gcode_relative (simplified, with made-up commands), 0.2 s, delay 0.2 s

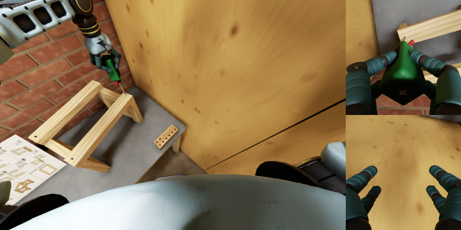R 443 -61 1558, 35 -28 -90, 64 77 1, 78, tips 19 -47 131, 19 47 131, -19 47 131, -19 -47 131. L 600 199 1257, 3 -1 -100, -64 77 -2, 16, tips 21 15 128, 19 -17 129, -19 -16 129, -19 17 129. Base. Camera 120 -8 1597, 51 -7 -86, -13 -99 0

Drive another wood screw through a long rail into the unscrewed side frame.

T1 G91 G1 X0.7 Y-0.4 Z-0.3 A0.0 B0.0 C0.0 S77.4
T2 G91 G1 X0.6 Y-0.1 Z-0.9 A0.0 B0.0 C0.0 S1.3
